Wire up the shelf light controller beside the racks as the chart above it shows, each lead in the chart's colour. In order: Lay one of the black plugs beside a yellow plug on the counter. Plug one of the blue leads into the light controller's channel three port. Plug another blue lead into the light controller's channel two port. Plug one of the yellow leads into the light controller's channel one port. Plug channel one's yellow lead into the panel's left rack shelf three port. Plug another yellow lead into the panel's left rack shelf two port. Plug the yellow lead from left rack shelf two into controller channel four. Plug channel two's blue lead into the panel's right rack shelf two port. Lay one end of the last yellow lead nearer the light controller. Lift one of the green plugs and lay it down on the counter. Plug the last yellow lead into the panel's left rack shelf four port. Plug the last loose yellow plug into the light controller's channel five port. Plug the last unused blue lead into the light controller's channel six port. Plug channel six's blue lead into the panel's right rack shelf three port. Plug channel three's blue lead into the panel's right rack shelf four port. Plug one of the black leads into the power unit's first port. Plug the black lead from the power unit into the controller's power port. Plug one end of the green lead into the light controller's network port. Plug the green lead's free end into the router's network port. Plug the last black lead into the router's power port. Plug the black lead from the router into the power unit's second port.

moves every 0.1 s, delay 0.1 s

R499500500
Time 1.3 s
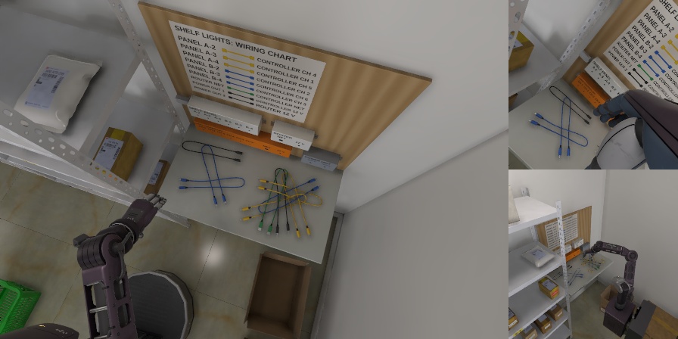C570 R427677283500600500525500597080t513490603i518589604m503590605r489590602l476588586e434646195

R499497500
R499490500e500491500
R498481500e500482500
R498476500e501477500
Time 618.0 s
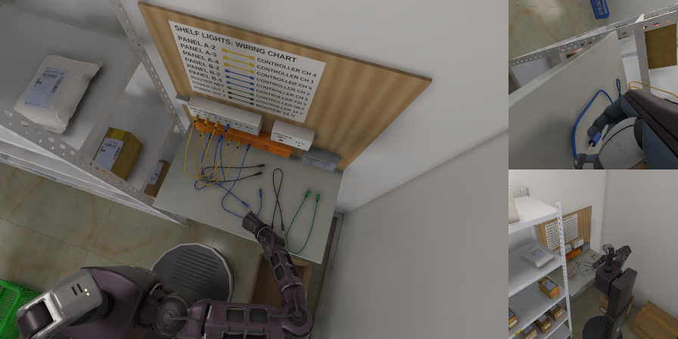C570 R498771294516585551405500531012t513522605i513557605m506536562r492534556l482533550e522696214

R502481529507499498500
R505485546509499497500
R508494558510500497500
R507504557509500497500
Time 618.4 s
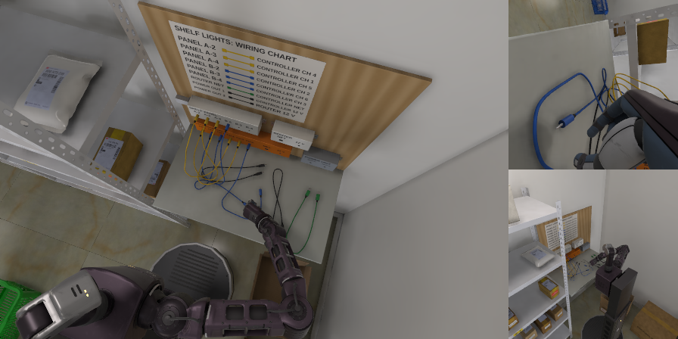C570 R500764308519578560405500530012t513522604i513557605m506536562r492534556l482533550e522695218

R505513542508500498500
R502517523507500498500
R501513507
hold
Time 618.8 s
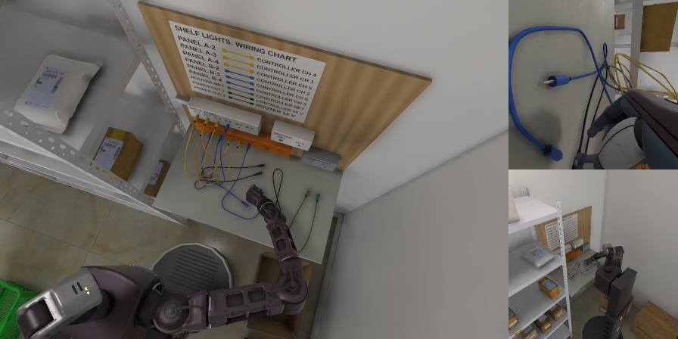C570 R502769323520571567404499530012t513522604i513557605m506536562r492534556l482533550e521702231

hold
hold
R502501499500494501500
R505502498500487502500
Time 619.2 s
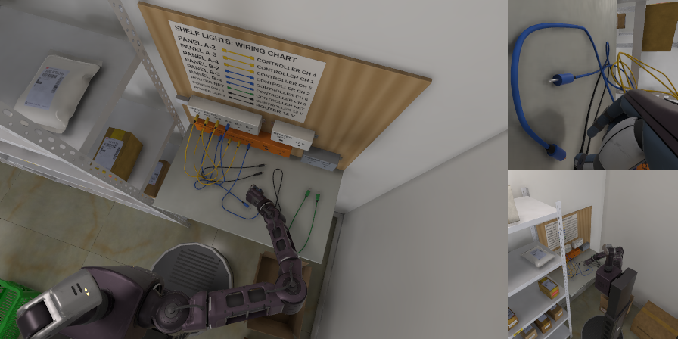C570 R502770323520571567404500529012t513522604i513557605m506536562r492534556l482533550e521704231

R508504497501484503500
R509506497501483503500
R508508497501483503500
R507509498500484503500
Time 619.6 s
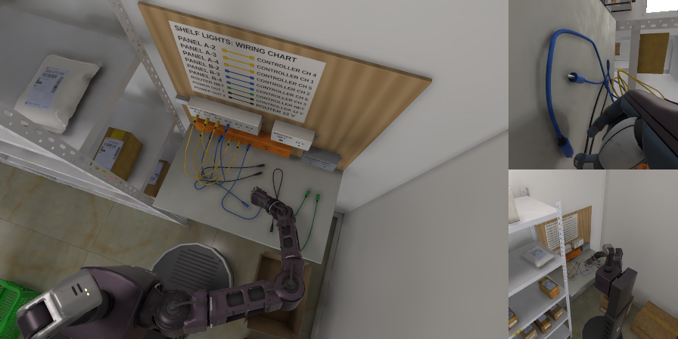C570 R505772321502571571400496507012t513522604i513557605m506536562r492534556l482533550e520708233

R503510499500490502500
R501510500
R499509500
R499507499
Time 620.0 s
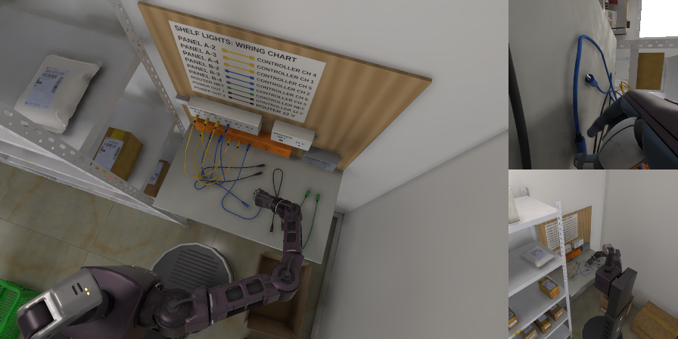C570 R507776321492570571400493495012t513522604i513557605m506536562r492534556l482533550e518712238

R499504499
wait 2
R499502500
Rt502504500i500495500
hold
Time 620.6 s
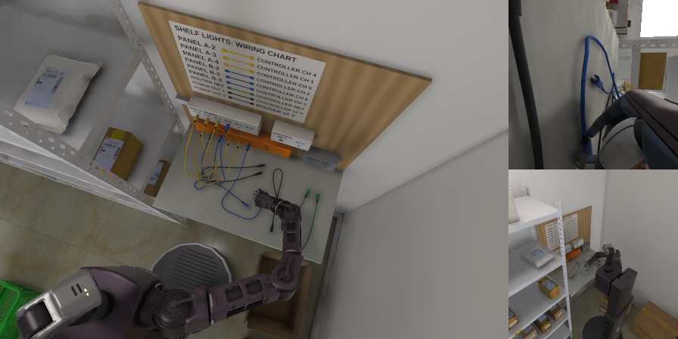C570 R507777321492570571400493496011t510523604i513557605m506536562r492534556l482533550e518713238

Ri500494500
Rt503505500i501494500
Ri501494500
Rt502504500i501493499
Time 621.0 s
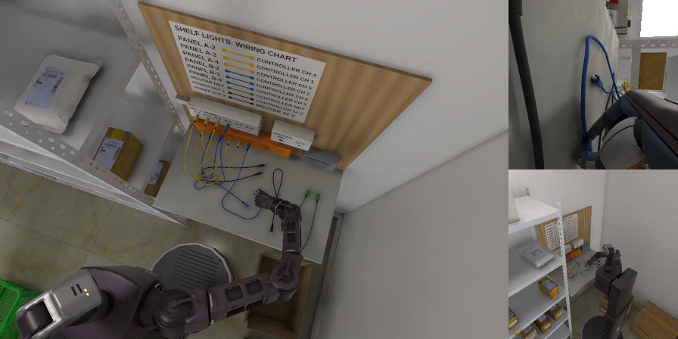C570 R507777321492570571400493496005t510526604i513551606m506536562r492534556l482533550e518713238

R499502500t502504500i501492499
Rt502501500i501495499
Rt502506498i501492497m500500499r500500499
Rt503509497i502489496m500500497r500500497l500500498
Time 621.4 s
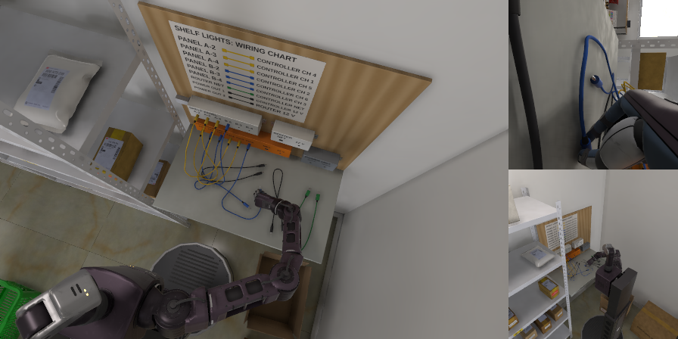C570 R506777321492570571400493496002t511527605i513549607m506536562r492534556l482533550e518714238

hold
R500500500m500500497l501500498
R499498500t502508498i502489496m500500497r500500498l501501498
hold
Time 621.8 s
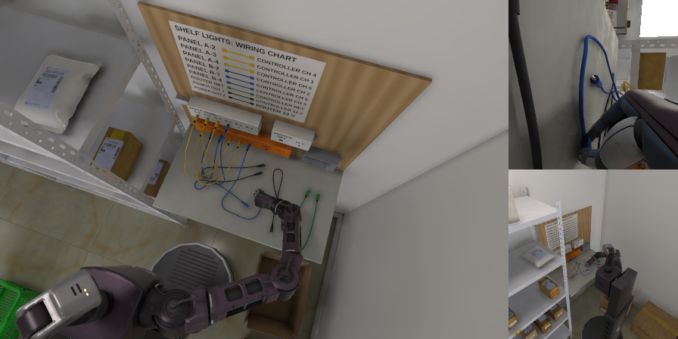C570 R506777321492570571400493496001t511529604i513548606m506536559r492534553l482533548e518714238

R499498500t501507498i501491497m500500497r500500498l500500498
Rt501505499i501494499r500500498l500500498
Rm500501499r500501498
Ri501494498m500500501r500501499
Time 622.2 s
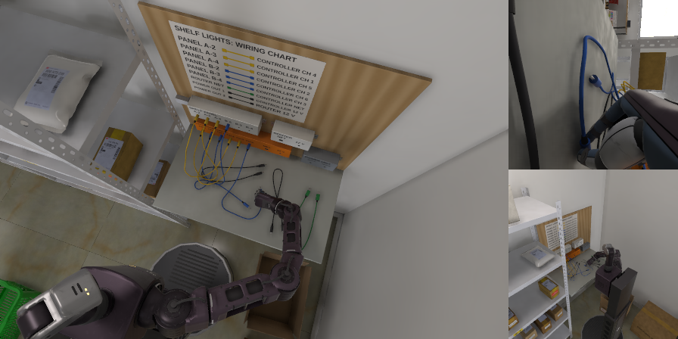C570 R506777321492570571400493496002t512527604i513548606m506537555r492534550l482534545e518713238

R499498500r500501500l500500501
R499496500
R496488502500502499500
R492477506499505499500
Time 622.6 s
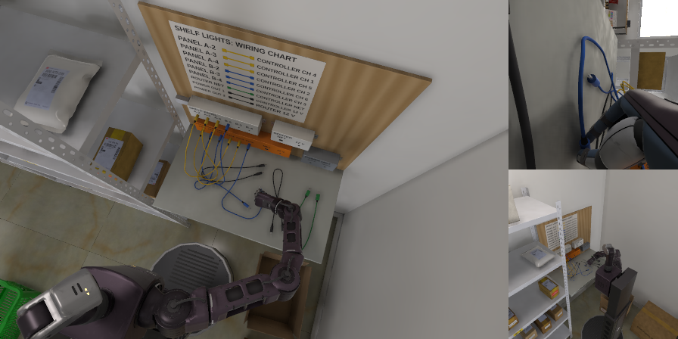C570 R507776321492571570400493496002t512527605i513547606m506537557r492535550l482534546e518713238

R486465513499508499500
R480456520499509499500
R475454526500508498500
R473453529500507498500
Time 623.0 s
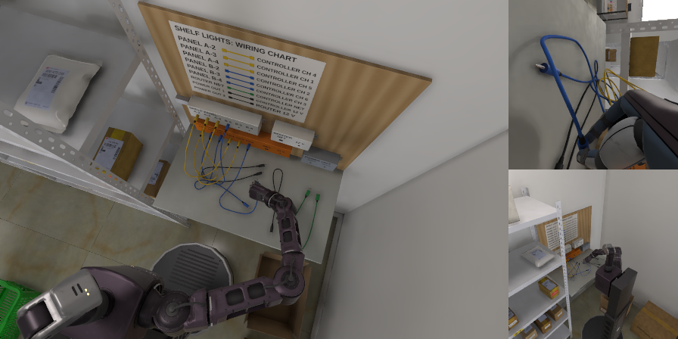C570 R501762327501572570400495507002t512527605i513547606m506537557r492535550l482534546e520706236

R473455531499507499500
R473455533499507499500
R474457535499507499500
R474458536500507499500e488466532
